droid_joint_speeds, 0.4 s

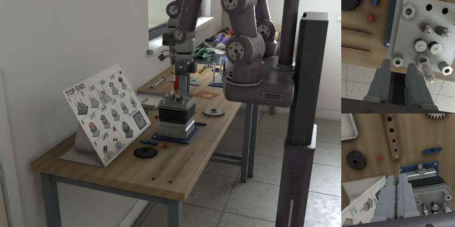R joints -13 17 17 106 1 40 -78, 413 -108 267, -1 1 -100, -100 0 1, 6. L joints -21 13 20 131 -1 17 -158, 299 98 208, -1 1 -100, 1 -100 -1, 26. Torso joints 839. Base. Camera -158 1514 694, 32 -88 -36, -94 -34 0

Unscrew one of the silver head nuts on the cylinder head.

[0.59, 0.10, 0.13, 0.03, 0.00, -0.26, -0.59, 1.00, -0.01, 0.00, 0.00, 0.00, 0.00, -0.01, 0.01, 0.73, 0.000, 0.000, 0.000, 0.000]
